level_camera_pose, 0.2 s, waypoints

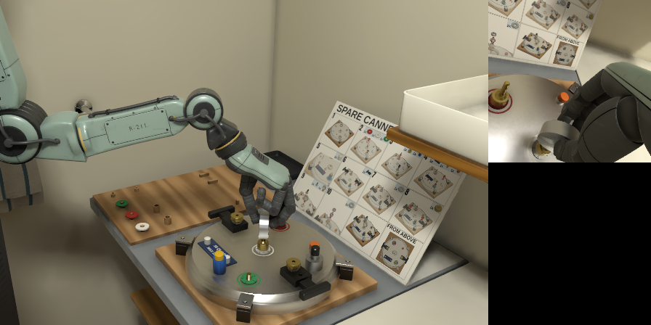R 56 558 972, -1 100 -1, 99 1 -11, 15, tips 20 39 149, 31 72 150, 8 74 149, -13 50 69. Base. Camera 696, 1 41 91, 100 -3 0
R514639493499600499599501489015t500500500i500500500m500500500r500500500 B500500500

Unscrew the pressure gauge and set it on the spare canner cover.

R514639493500600500599500513000t500513496i499491497m500494497r499502499
